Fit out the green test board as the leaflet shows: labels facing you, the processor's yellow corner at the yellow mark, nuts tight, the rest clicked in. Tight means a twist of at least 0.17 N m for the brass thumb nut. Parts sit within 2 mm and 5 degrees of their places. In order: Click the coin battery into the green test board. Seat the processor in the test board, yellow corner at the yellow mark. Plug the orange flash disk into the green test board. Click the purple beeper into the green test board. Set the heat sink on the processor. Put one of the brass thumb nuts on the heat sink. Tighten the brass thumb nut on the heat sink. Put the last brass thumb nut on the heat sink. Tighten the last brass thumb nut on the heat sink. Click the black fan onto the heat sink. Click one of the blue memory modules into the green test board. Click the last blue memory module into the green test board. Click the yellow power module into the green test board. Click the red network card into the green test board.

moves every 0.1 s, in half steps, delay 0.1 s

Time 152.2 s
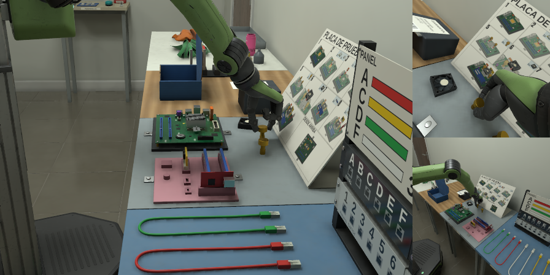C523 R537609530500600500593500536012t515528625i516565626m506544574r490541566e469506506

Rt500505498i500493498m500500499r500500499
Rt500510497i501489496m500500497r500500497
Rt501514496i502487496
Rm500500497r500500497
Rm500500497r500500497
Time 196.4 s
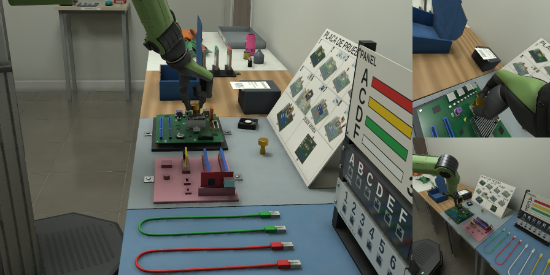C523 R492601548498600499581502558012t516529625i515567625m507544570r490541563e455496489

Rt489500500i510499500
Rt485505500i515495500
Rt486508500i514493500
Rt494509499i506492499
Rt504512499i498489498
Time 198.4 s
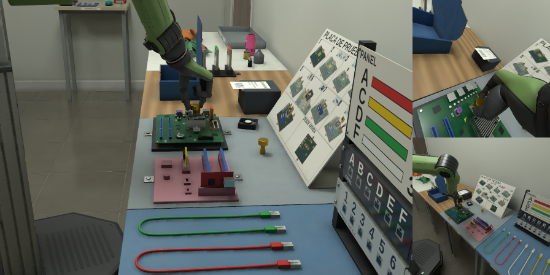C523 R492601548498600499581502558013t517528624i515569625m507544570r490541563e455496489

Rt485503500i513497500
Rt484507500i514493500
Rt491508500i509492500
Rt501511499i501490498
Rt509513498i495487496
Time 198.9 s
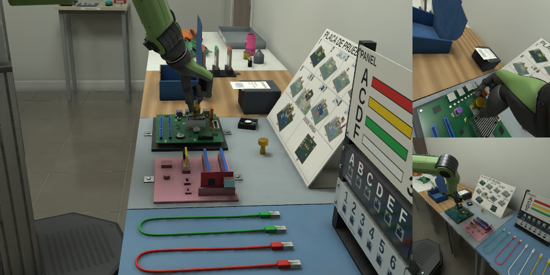C523 R492601548498600499581502558005t499533625i531562626m507544570r490541563e455496489

Rt511513498i493486496
Rt511507499i494491497
hold
Rt511507499
Ri496491497
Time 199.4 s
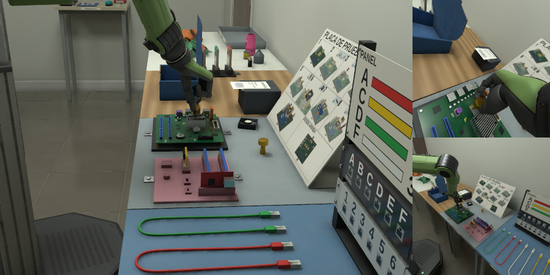C523 R492601548498600499581502558001t504536625i527560625m507544570r490541563e455496489

Rt510509498
Ri495490497
Ri496490496
Rt510511497i496490496
hold
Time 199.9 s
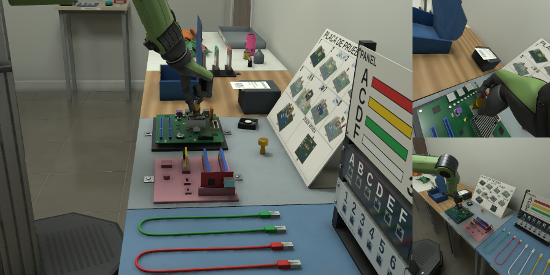C523 R492601548498600499581502558005t506533625i524562626m507544570r490541563e455496489

Rt505511497i498491496
Rt500503499i501498499
Rt496497500i503503500
Rt498496500i502504500
Rt502495500i498505500
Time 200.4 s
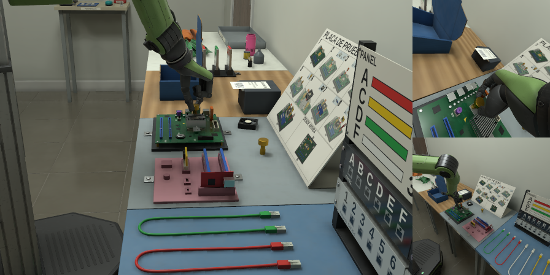C523 R492601548498600499581502558007t505532624i526564625m507544570r490541563e455496489

Rt507495500i493505500
Rt510496500i491503500
Rt499500500i501500500
Rt501500500i499499500m500500502r500500501
Rt503498500i497499500m499500504r500499503
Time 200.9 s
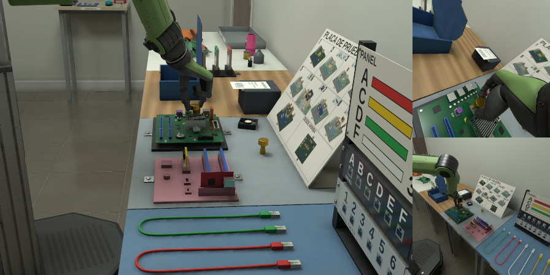C523 R492601548498600499581502558015t510527625i521569625m507544570r490541563e455496489

Ri494500500
Rt504507500i496499500
Rt501506500i498497500m500500501
Rt501506500i499496500
Rt500501500i499496500
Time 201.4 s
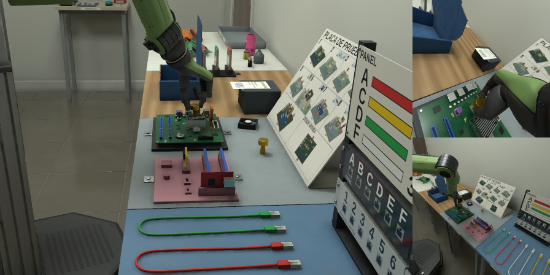C523 R492601548498600499581502558011t515530625i515567625m506544574r490540566e455496489

Rt500503499i500499500
Rt501508498i501494499m500500499r500500499
Rt501513496i502489497m500500497r500500497
Rt501514495i501488496
Rt501515496i501487496m500500497r500500497
Rt501514496m500500497r500500497
Ri502488497m500500497
Rm500500497r500500497
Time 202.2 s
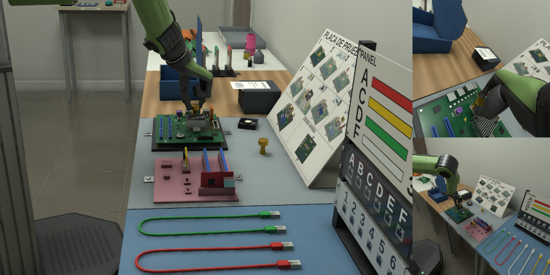C523 R492601548498600499581502558008t515531624i515566625m506544570r490541561e455496489

hold
Rm500500497r500501497
hold
hold
Rm500500497r500501498
hold
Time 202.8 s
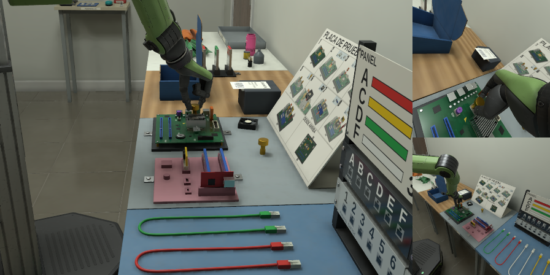C523 R492601547498600499581502558008t515531624i515566625m506544565r490542558e455496489

hold
Rm500501499r500501499
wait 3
Rt501509498i501491498m500500501r500500501
Rt500497500i500503500m500500502r500499502
Rt499495500i501505500m500499503
Rt494497500i505504500r500499502
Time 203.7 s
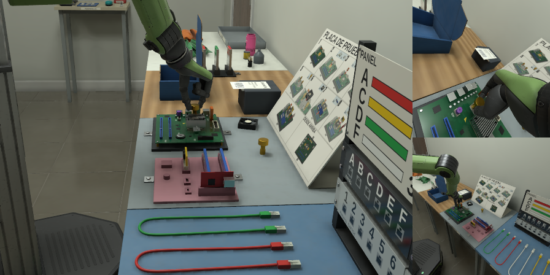C523 R492601548498600499581502558012t515529624i515568625m506544564r490542557e455496489

Rt489501500i511499500m500500503r500500502
Rt486506500i514494500r500500502
Rt489508500i511492500m500500502r500500502
Rt497509499i504492499
Rt505512499i496489498m500500501
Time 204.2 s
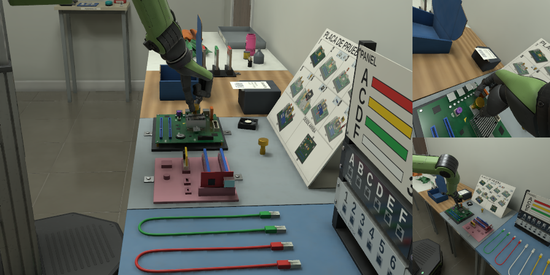C523 R492601548498600499581502558004t499534625i531562625m506544567r490542560e455496489

Rt511514498i493486496r500500501
Rt512508499i494490497m500500501
Rt512508499i495491497
Ri494491497
Rt512509497i494491496
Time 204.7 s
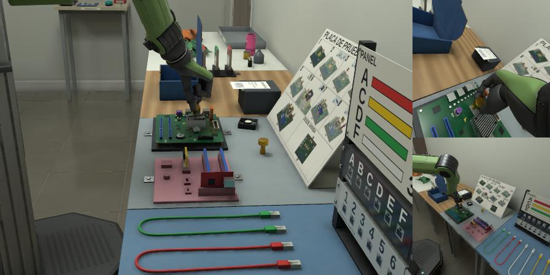C523 R492601548498600499581502558002t503536625i526560625m506544569r490542561e455496489

Rt513510497i494491496
Rt513512496i494490496m500500501
Rt513513496i495489496r500500501
Rt512514495i496488496
Ri498487496
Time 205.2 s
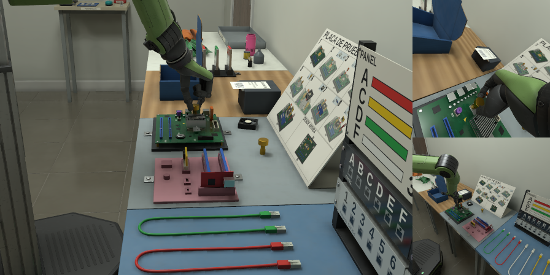C523 R492601547498600499581502558008t512531625i518565625m506544569r490542561e455496489

Rt505500499i497501500
Rt503497500i498504500
Rt502496500i499505500
Rt497497500i502504500
Rt490500500i508501500
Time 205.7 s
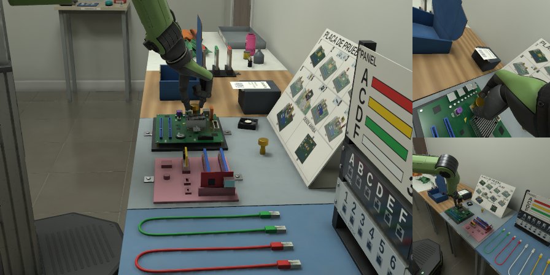C523 R492601548498600499581502558014t516527625i515570625m506544569r490542562e455496489

Rt485504500i514496500
Rt485508500i514493500
Rt493509499i508492499
Rt502511499i499489498
Rt510514499i494487497
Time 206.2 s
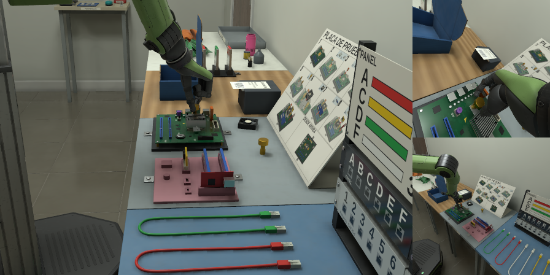C523 R492601548498600499581502558001t500536624i530561625m506544569r490542562e455496489

Rt511513498i493487496
Rt512508499i495491497
Ri495492497
Rt512508498i494491497
Rt513509497i494491496
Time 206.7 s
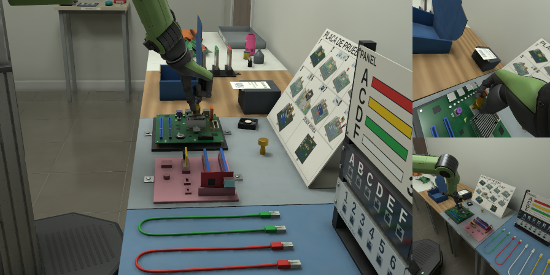C523 R492601548498600499581502558002t504536625i526561625m506544569r490542562e455496489

Rt513511496i494490496
Rt513512495i494489495
Rt512514495i495488496
hold
Rt508516495
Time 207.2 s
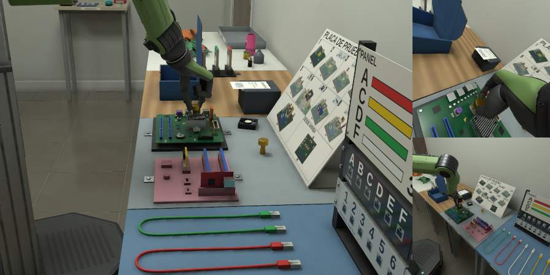C523 R492601547498600499581502558008t514531625i516565625m506544569r490542562e455496489

Rt503498500i498503500
Rt502496500i498505500
Rt500496500i500505500
Rt494498500i506503500
Rt487502500i512498500
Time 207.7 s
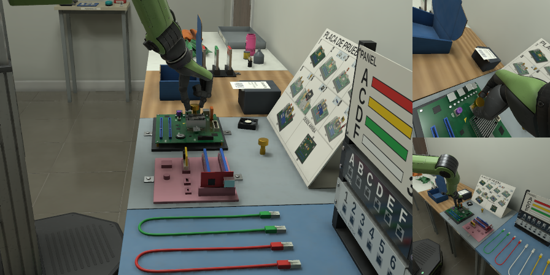C523 R492601548498600499581502558015t515527625i516570625m506544569r490542562e455496489

Rt484507500i515494500
Rt488509500i510492500
Rt498510499i502491499
Rt507513498i495488497
Rt511514498i493486496
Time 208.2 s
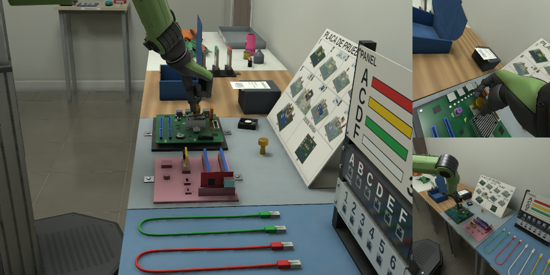C523 R492601548498600499581502558000t501537625i529560625m506544569r490542562e455496489

Rt512508499i495491497
Rt512508499i495491497
Rt513508498
Rt512509497i494491496
Rt513510496i494490496
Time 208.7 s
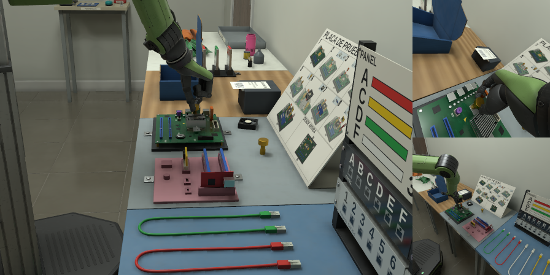C523 R492601548498600499581502558003t505535625i525562625m506544570r490542562e455496489

Rt513512496i494489496
Rt512513496i494488496
Rt511515495
hold
Rt504500499i499502500
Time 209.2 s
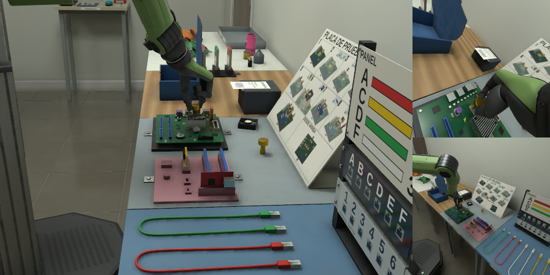C523 R492601547498600499581502558008t514531625i515565625m506544569r490542562e455496489

Rt502497499i499505500
Rt501496500i499505500
Rt496497500i503503500
Rt489500500i510500500
Rt485505500i515495500
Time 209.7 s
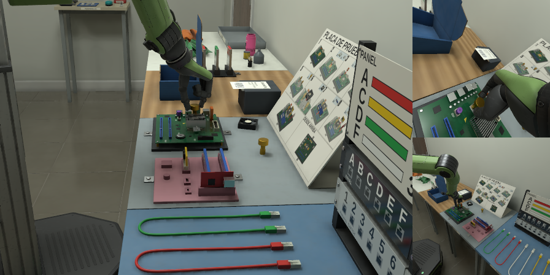C523 R492601548498600499581502558015t512527625i518570626m506544569r490542562e455496489

Rt486508500i513493500
Rt495509500i506491499
Rt504512499i498489498
Rt511514498i494486496
Rt513509499i494490497
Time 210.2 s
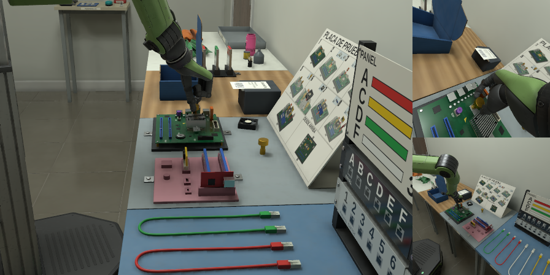C523 R492601548498600499581502558000t502537625i529559625m506544569r490542562e455496489

Ri494491497
hold
Rt512509497i494491496
Rt513511497i494491496
Rt513512496i493490496
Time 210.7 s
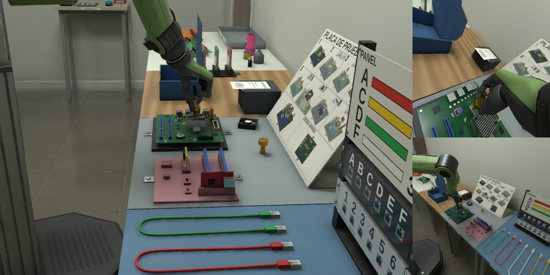C523 R492601548498600499581502558005t506533625i524562625m506544569r490542562e455496489

Rt512513496i494489496
Rt511514495i495488496
hold
Rt504500499i498501500
Rt502498499i499504500
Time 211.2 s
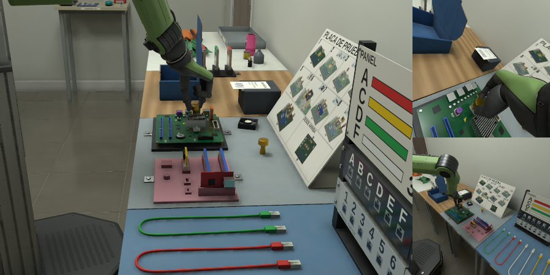C523 R492601547498600499581502558009t515531625i515565625m506544569r490542562e455496489

Rt501496499i499505500
Rt498497500i501504500
Rt492499500i507501500
Rt486503500i513497500
Rt485507500i515493500
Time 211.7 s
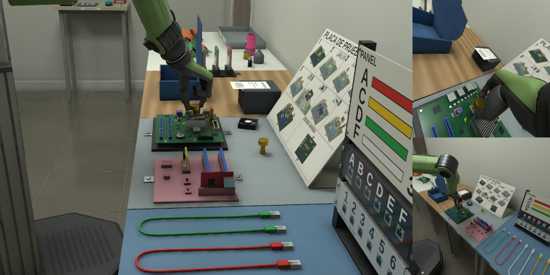C523 R492601548498600499581502558014t509528625i522569626m506544569r490542562e455496489

Rt490509500i509492500
Rt500511500i501490499
Rt508514499i494487497
Rt512514498i493486496
Rt512508499i494491497
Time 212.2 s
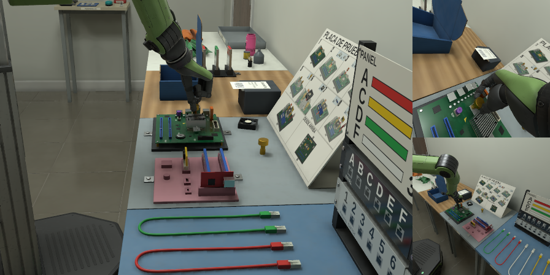C523 R492601548498600499581502558000t501538625i528559625m506544569r490542562e455496489

Rt512508499
Rt513508498i495491496
Ri494491496
Rt513511496i494490495
Rt513512496i493489496
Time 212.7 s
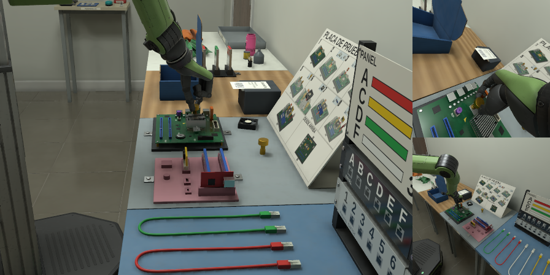C523 R492601548498600499581502558005t506533625i523563626m506544569r490542562e455496489

Rt513513495i495488496
Rt511515495i496487496
hold
Rt503499499i499502500
Rt501496499i499505500
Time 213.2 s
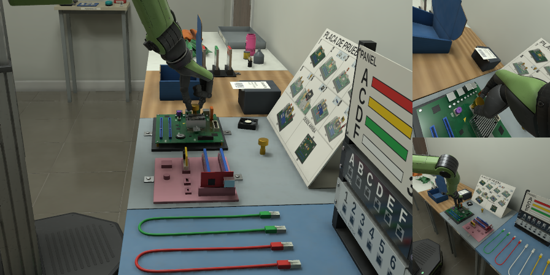C523 R492601547498600499581502558009t516531625i515565625m506544569r490542562e455496489

Ri500505500
Rt495498500i505503500
Rt488501500i511499500
Rt484506500i515494500
Rt487508500i511492500
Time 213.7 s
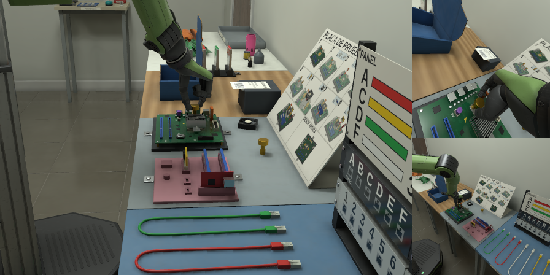C523 R492601548498600499581502558012t505529625i525568626m506544569r490542562e455496489

Rt496510500i504491499
Rt506512499i497489497
Rt511514498i493487496
Rt512509499i494491497
Rt511507499
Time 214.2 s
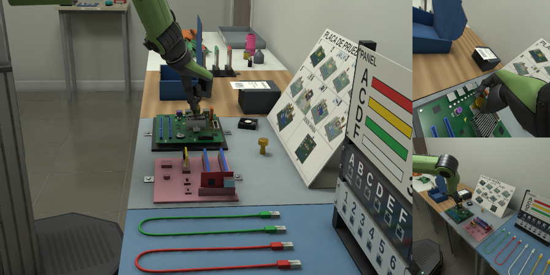C523 R492601548498600499581502558000t502538624i527560625m506544569r490542562e455496489

Rt512507499i495491497
Rt512509497i495491496
Rt513510496i494490496
Rt513512496i494490496
Rt512513495i494489496
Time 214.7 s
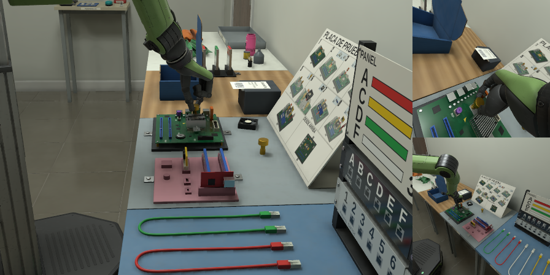C523 R492601547498600499581502558006t509532625i522563625m506544569r490542562e455496489

Rt511514495i495488496
hold
Rt504500500i497501500
Rt503497500i499504500
Rt502496500i499505500
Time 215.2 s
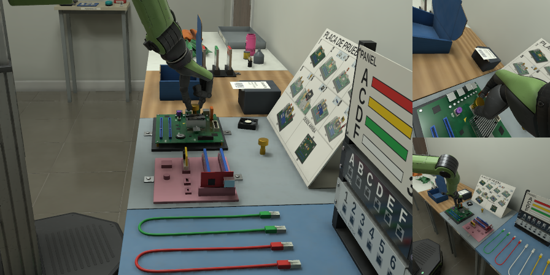C523 R492601548498600499581502558011t515530625i515567625m506544569r490542562e455496489

Rt498497500i502504500
Rt491500500i509501500
Rt485504500i514496500
Rt485508500i514493500
Rt492509499i507492499
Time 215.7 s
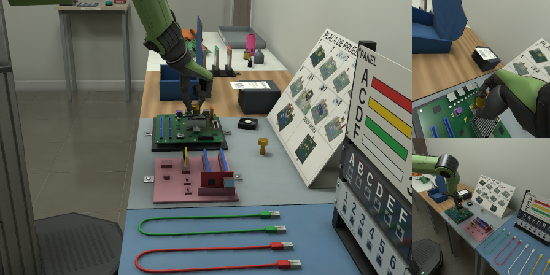C523 R492601548498600499581502558010t502530625i528566625m506544569r490542562e455496489

Rt502511499i499490498
Rt510514499i494487497
Rt511513498i493487496
Rt512508499i495491498
Ri495491497
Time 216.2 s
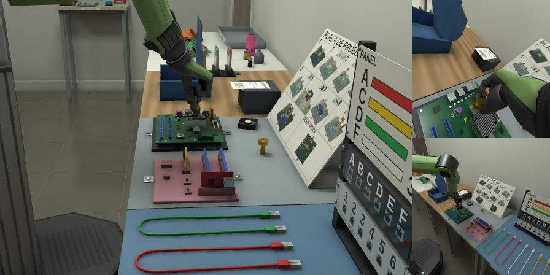C523 R492601548498600499581502558000t502538624i527560625m506544569r490542562e455496489

Rt513508498i495491497
Rt514509497i494491496
Ri493491496
Rt515511496
Ri494489496
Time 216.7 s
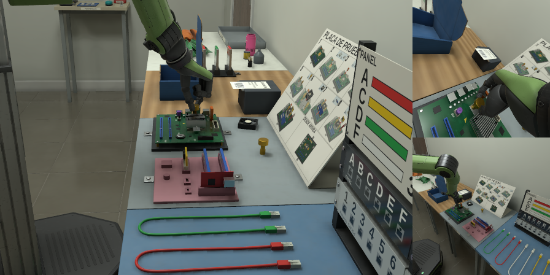C523 R492601548498600499581502558005t505533624i521563625m506544569r490542562e455496489

Rt514514496
hold
Rt508498500i498504500
Rt507495500i498506500
Rt505495500i500506500
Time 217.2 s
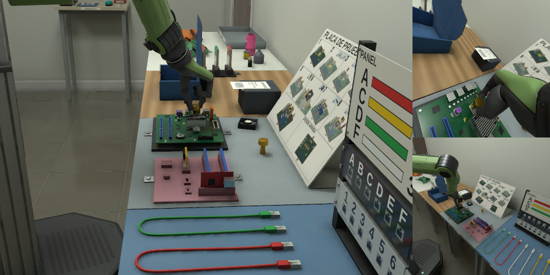C523 R492601547498600499581502558011t514529625i515567625m506544569r490542562e455496489

Rt495498500i506502500
Rt487502500i512498500
Rt484507500i514493500
Rt489508500i510492500
Rt499510499i503491499
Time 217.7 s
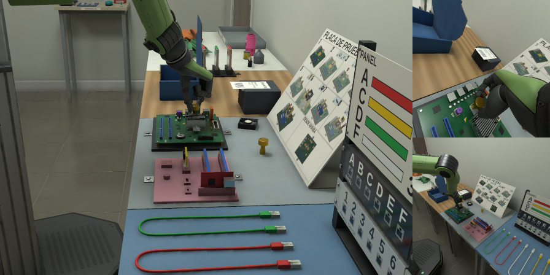C523 R492601548498600499581502558007t500532625i529564625m506544569r490542562e455496489

Rt508513499i496488498
Rt511514498i493486496
Rt511508499i494491497
Rt512507499
Rt512507498i495492496
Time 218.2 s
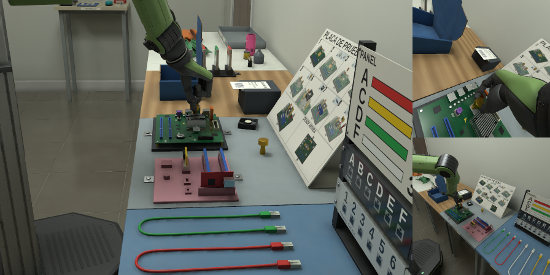C523 R492601548498600499581502558000t502538624i527560625m506544569r490542562e455496489

Rt513507498i494491496
Rt514508497i494491496
Rt515509497i494490496
Ri494489496
Rt515512496
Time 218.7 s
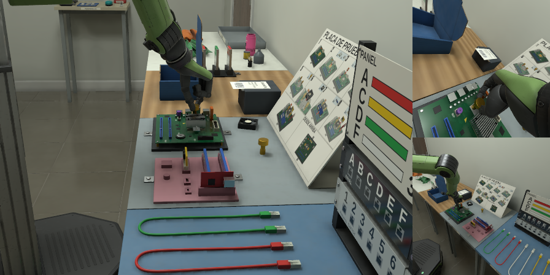C523 R492601548498600499581502559004t505534624i520563625m506544569r490542562e455496489

hold
Rt510511497i499489497
Rt509503499i499497499
Rt508495500i499505500
Rt508494501i499506500
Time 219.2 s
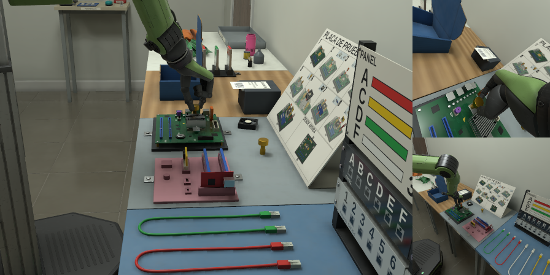C523 R492601547498600499581502558009t511531624i515566625m506544569r490542562e455496489

hold
Rt501498500
Rt499499500i500501500
Rt500499500
Ri500499500m500500501
Rt499498500i500498500m500499504r500498504
hold
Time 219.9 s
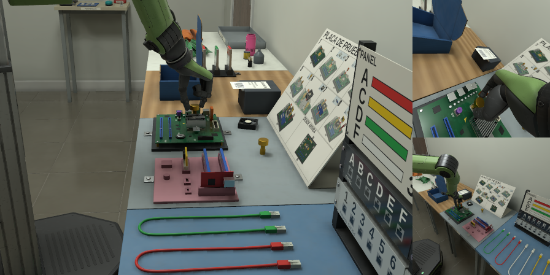C523 R492601548498600499581502558016t516526624i515570625m506544571r490542562e455496489

Rt499505500i500495500m500500504
Rt500505500i500495500
Rt500505500i500495500r500500501
Rt500504500i500499500
Rt500503499i501496499
Rt501508498i502491498m500500497r500500498
Rt501512496i502486496r500500497
Rm500500497
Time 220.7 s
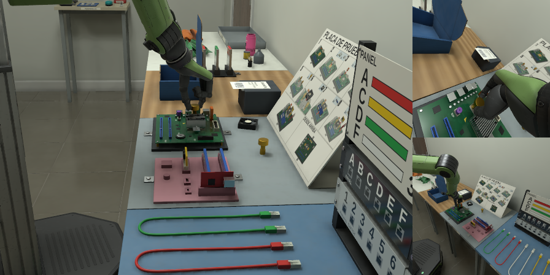C523 R492601548498600499581502558009t515530624i516566626m507544573r490540565e455496489

Rt501512496i502486496m500500497r500500497
Rm500500497r500500497
Rm500500497
Rm500500497r500500497
hold
Rt501512497m500500497r500501497
